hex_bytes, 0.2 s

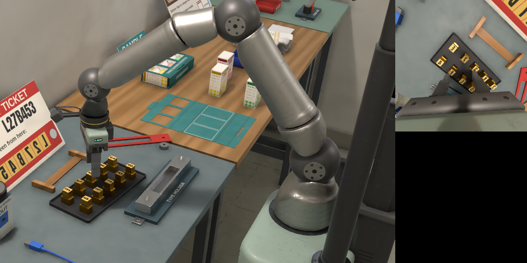R -167 908 1350, 0 100 0, -32 0 95, 53. Camera 1006, 5 50 86, 99 -10 0

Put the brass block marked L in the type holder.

7177EA8367FF8023E4AC1
